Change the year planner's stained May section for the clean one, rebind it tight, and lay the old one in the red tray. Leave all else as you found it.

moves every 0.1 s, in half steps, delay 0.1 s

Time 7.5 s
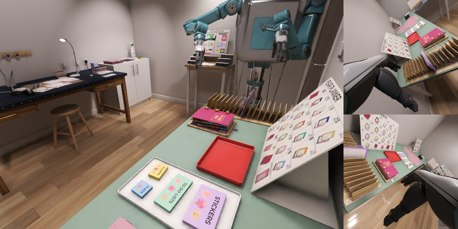C525 R540545512500600500476500403096t515488623i521606624m504606625e534493607 L643534499500600500524500597096t515512623i521394624m504394625e702534538

hold
Lm500502500
Li498500500m500519499
Li496500500m500544485
Li495500500m501554462
Lm502540457
Li498500500m502517470
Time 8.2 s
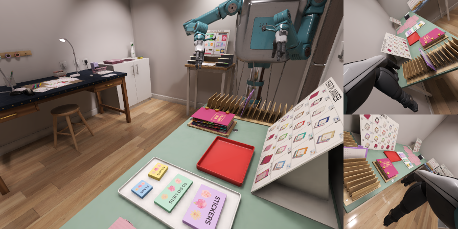C525 R540545512500600500476500403096t515488623i521606624m504606625e534493607 L643534499500600500524500597073t515512623i516395624m505452591e702534538

Lm501504488
Lm500501494
Lm500500495
B500498501
B500492504
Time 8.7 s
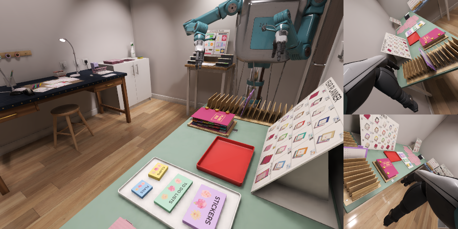C525 R540545512500600500476500403096t515488623i521606624m504606625e534493607 L643534499500600500524500597072t515512623i516394624m506456575e702534538

B500483507
B501474510
B501466514
B502459517
B502453520
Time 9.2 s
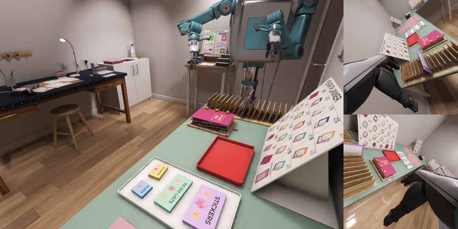C525 R529545509500600500480500402096t515488623i521606624m504606625e518493604 L632534501500600500520500598072t515512623i516394624m506456574e689534543

B502447523
B502442525
B503438526
B503435527
B503433529
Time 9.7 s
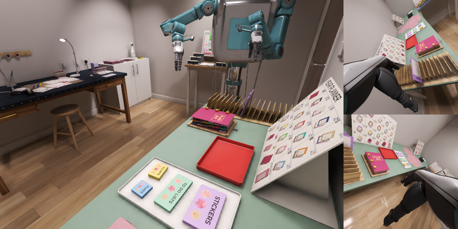C525 R507545503500600500489500401096t515488623i521606624m504606625e492493598 L611534504500600500511500599072t515512623i516394624m506456574e667534549

B503431530
B504431529
B503432529
B503434528
B503436527
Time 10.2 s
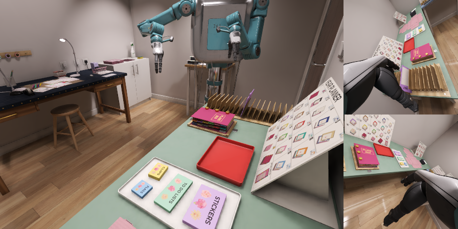C525 R477545492500600500501500400096t515488623i521606624m504606625e447493583 L579534505500600500499500600072t515512623i516394624m506456574e627534558

B503440525
B502445524
B502451521
B502457518
B501464515
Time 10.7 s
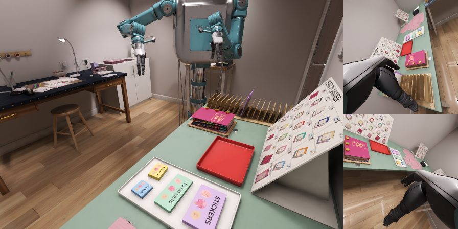C525 R458545482500600500509500400096t515488623i521606624m504606625e423493571 L559534504500600500491500600072t515512623i516394624m506456574e604534560

B501471513
B501479509
B500487505
hold
B501496503
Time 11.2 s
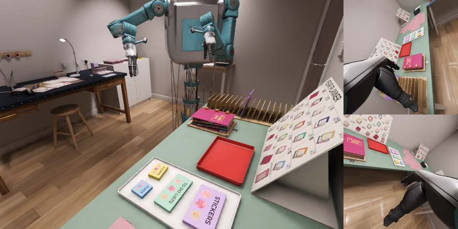C525 R449545477500600500513500401096t515488623i521606624m504606625e409493564 L550534502500600500487500599072t515512623i516394624m506456574e591534560

B504491506
B507484511
B510477515
B512471518
B514466522
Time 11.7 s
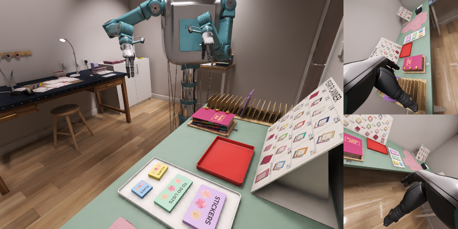C525 R446545468500600500517500401096t515488623i521606624m504606625e402493553 L545534498500600500483500599072t515512623i516394624m506456574e583534557

B517461526
B519456529
B521451532
B523448534
B525445537
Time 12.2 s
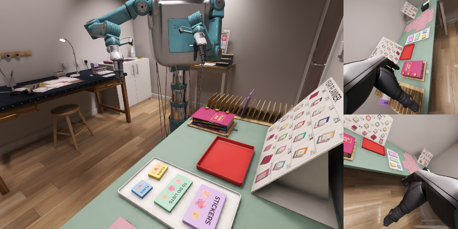C525 R438545447500600500527500404096t515488623i521606624m504606625e388493530 L534534486500600500473500596072t515512623i516394624m506456574e568534550

B527441539
B528439540
B528437541
B529436543
B529435543
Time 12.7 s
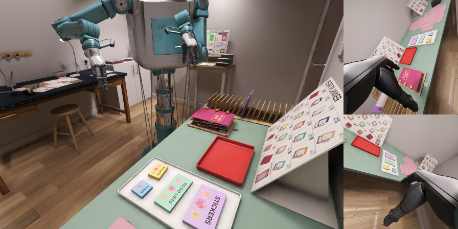C525 R430545412500600500542500409096t515488623i521606624m504606625e368493488 L519534466500600500459500591072t515512623i516394624m506456574e543534535

B529435543
B529436543
B529437542
B528439541
B526441539
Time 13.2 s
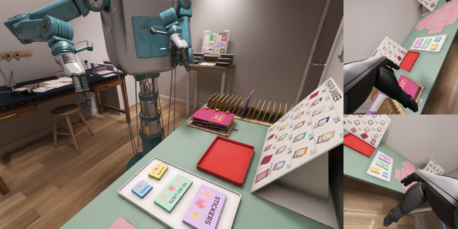C525 R429545372500600500557500418096t515488623i521606624m504606625e353493430 L506534441500600500443500582072t515512623i516394624m506456574e516534511

B525444537
B523447535
B521451532
B519456529
B518461526
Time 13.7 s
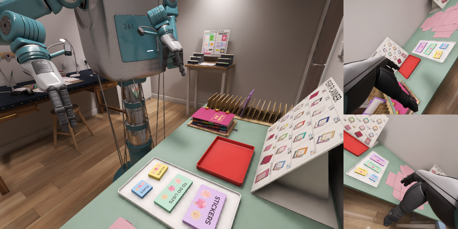C525 R432545342500600500567500426096t515488623i521606624m504606625e349493391 L499534421500600500433500574072t515512623i516394624m506456574e500534492

B515466523
B512471519
B510477515
B507483511
B504489507
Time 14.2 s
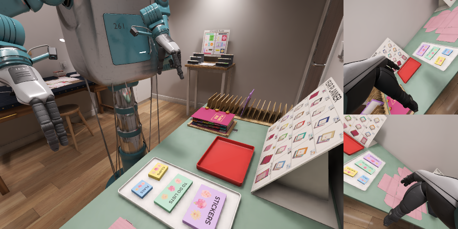C525 R435545327500600500572500431096t515488623i521606624m504606625e349493370 L497534410500600500428500569072t515512623i516394624m506456574e493534481

hold
hold
hold
hold
hold
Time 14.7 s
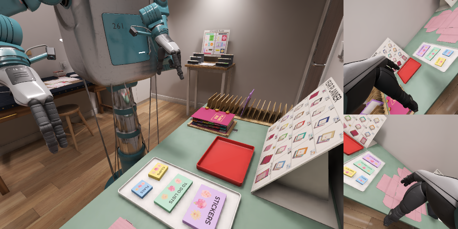C525 R435545327500600500573500431096t515488623i521606624m504606625e349493368 L497534410500600500427500569072t515512623i516394624m506456574e492534480

hold
hold
hold
R500504500 L500504500e509502500
R500516500e502520501 L500516500e513512500
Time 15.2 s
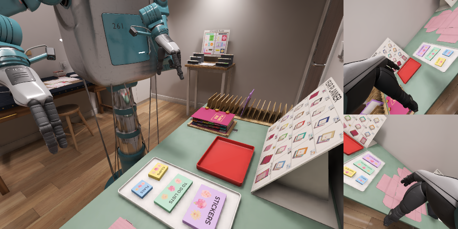C525 R435545327500600500573500431096t515488623i521606624m504606625e349493368 L497535410500600500427500569072t515512623i516394624m506456574e493534480

R500532500e501538503 L500532500e507530499
R500546500e503550504 L500546500e497544501
R500556500e505556504 L500556500e490550506
R500550500e503554504 L501550498e489548504
R500542500e501548503 L500542500e492546498
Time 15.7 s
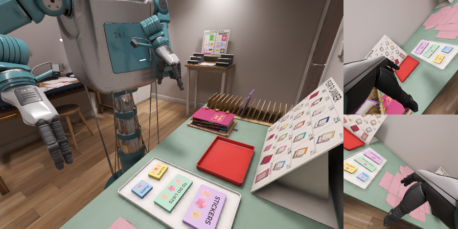C525 R435556327500600500573500431096t515488623i521606624m504606625e349503369 L497545410500600500427500569072t515512623i516394624m506456574e493542481

R500540500e502548501 L500538500e494544495
R500538500e501548503 L500536500e493544492
R500524500e501542503 L500526500e494538489
Re501526503
hold
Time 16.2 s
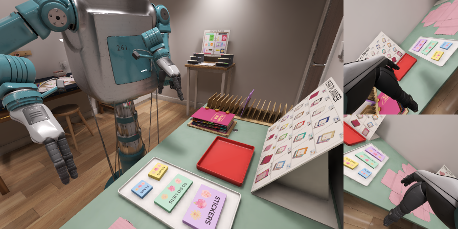C525 R435564326500600500573500431096t515488623i521606624m504606625e350515370 L497554410500600500427500569072t515512623i516394624m506456574e491554480

hold
hold
hold
L515510516500496500500e518504517
Rt500508502i500495501m500497500 L531518532500492500500t500492502i500507502m500500499e529508538
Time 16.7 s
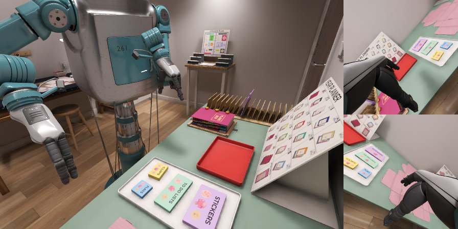C525 R435564326500600500573500431096t515488623i521606624m504606625e350517370 L498554411500600500427500568072t515512623i516394624m506456574e492555480

Rt500502501i500498501m500498500 L541522539500492500500t500498501i500502501m500500501e526508548
Rt500504501i500494501m500495500 L539522538500492500500t500496501i500504501m500500501
Rt500504500i500495500m500495500 L538522538500492500500t500497501i500504501m500500501
Rt500505500i500495500m500495500 L538522538500492500500t500487503i500514503m500500497
Rt500504500i500496500m500495500 L539522538500490500500t500496500i500505500m500500499
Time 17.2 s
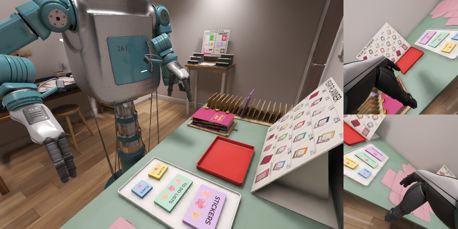C525 R435564326500600500573500431087t515496625i521597625m504600625e350517370 L509560421500600500422500562059t515504625i516404626m506456574e497557493

Rt500504500i500495500m500495500 L539522538500490500500t500497499
Rt500505500m500495500 L539522538500492500500t500503498m500500501
Ri500496500m500495500 L539522538501492498500t500500499i500502499m500500501
Rt500504500i500496500m500495500 L539522538501492498500t500497500i500504500
Rt500504500i500495500m500495500 L539522538500490500500t500495500i500505498
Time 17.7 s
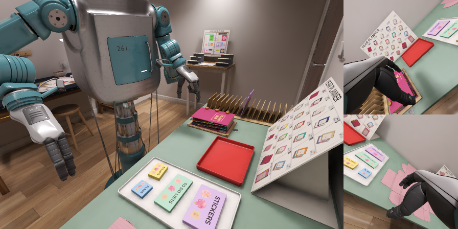C525 R435564327500600500573500431074t515502625i521590626m504592625e350517370 L519566431500600500417500556053t516500625i516409625m506457574e499557507

Rt500504500i500496500m500495500 L539522538500490500500t500496499i500505494e513494548
Rt500504500i500495500m500495500 L538522538500492500500t500495496i500505492
Rt500504500i500496500m500495500 L539522538500492500500t499495493i499504492
Rt500504500i500495500m500495500 L538522538500492500500t499496493i499504492
Rt500504500i500496500m500495500 L538522538500490500500t500496493i500503493
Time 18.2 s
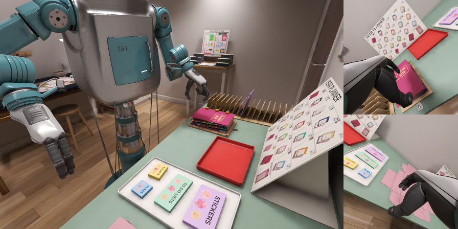C525 R435564327500600500573500431062t515508625i521584625m504585625e350517370 L528571440500600500413500550041t515492619i515417616m506457574e501555517

Rt500504500i500495500m500495500 L539522538501490498500t500495491i501504493
Rt500504500i500495500m500495500 L539522538500492500500t501495492
Rt500504500i500495500m500495500 L539522538500492500500t501495494i501505498
Rt500504500i500496500m500495500 L538522538500492500500t500496496
Rt500506500i500495500m500495500 L534524536500492500500t500495498i500505500
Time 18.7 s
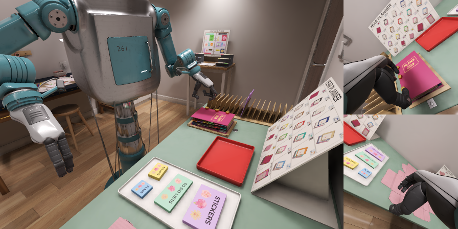C525 R435564327500600500573500431047t515514625i521576626m504576625e350517370 L540578451499600500409500542029t516484608i516424608m506457574e502552530

Ri500496500m500495500 L528530531501492498500i500504500
Rt500504500i500497500 L519536525t501495500i501505500
Rt500504500 L508542517500498500500e492490523
Rt500506499i500495499m500498499 L499542511t501497500i500502500e491494518
Rt501513498i500491498m500496499 L497526505
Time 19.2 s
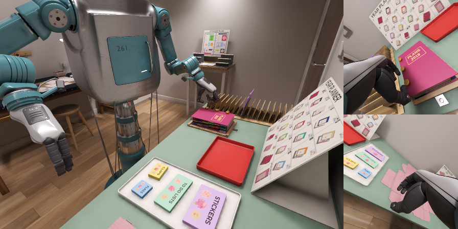C525 R435564327500600500573500431034t515521624i521570625m504571625e350517370 L544587457500600500408500539020t517478607i517430608m506457574e500549536

Rt500501500i500499500m499500500 Lt500499500
Ri500504501m500502501 L500500500t500500499i501502499
Rt499495501 Lt500497498i501505498m500500498
Lt500500499i500501500m500499500
Lt500499501i499498501m500500501
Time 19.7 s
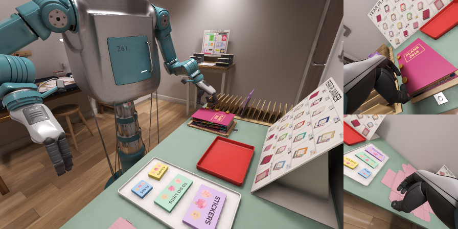C525 R435564327500600500573500431033t515523624i521571625m504571625e350517370 L544588458500600500408500539016t517476605i518433607m506456573e499549537

L500500500500506500500t500499501i499498501m500500501
L501500498500540500500
L502502496500580500500
L501502498500600500500
L499502497499602502500
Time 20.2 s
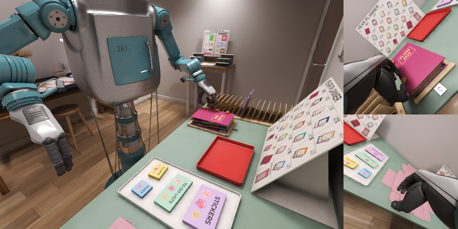C525 R435564327500600500573500431033t515523624i521571625m504571625e350517370 L544589457500600501429500570016t517475606i517431608m506456574e507543543

L500500496499600502500
L501500498499596502500
L503500499499590502500
L503500499499586502500
L501498498497570501500
